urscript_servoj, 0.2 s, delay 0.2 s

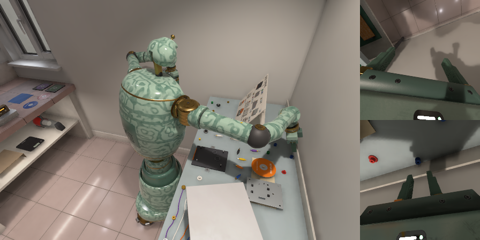R joints 103 77 -102 85 -136 87 -131, 504 -600 81, 17 -33 -93, 88 47 -1, 32. L joints 111 73 -98 129 128 -109 90, 392 312 134, 1 0 -100, 0 100 0, 110. Torso joints 266. Base. Camera -366 -789 857, 46 63 -63, 78 -62 -5
servoj([1.7990, 1.3504, -1.7858, 1.4869, -2.3696, 1.5254, -2.2921]) # right
rq_move(181) # right
servoj([1.9438, 1.2803, -1.7155, 2.2491, 2.2341, -1.8962, 1.5731]) # left
rq_move(0) # left
set_torso([0.266])
set_base([0.000, 0.000, 0.0000])

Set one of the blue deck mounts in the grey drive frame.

servoj([1.7116, 1.3762, -1.7953, 1.5223, -2.3678, 1.3390, -2.2644]) # right
set_base([0.000, 0.000, 0.0001])
